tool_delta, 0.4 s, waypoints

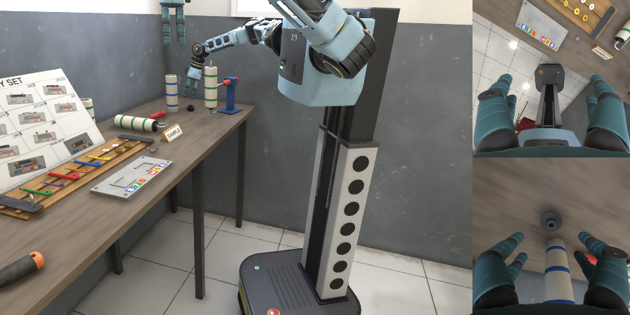R -227 371 1620, -29 96 -3, 11 0 -99, 80, tips 19 -48 131, 19 48 131, -19 47 131, -19 -48 131. L -169 66 940, 0 100 0, -20 0 98, 112, tips 19 66 131, 19 -66 131, -19 -66 131, -19 66 131. Base. Camera 1260, 1 40 91, 100 -3 0

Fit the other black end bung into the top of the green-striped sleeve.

R502500524500500500475t500513500i500488500m500489499r500512500 L500500500500500500500 B500500500
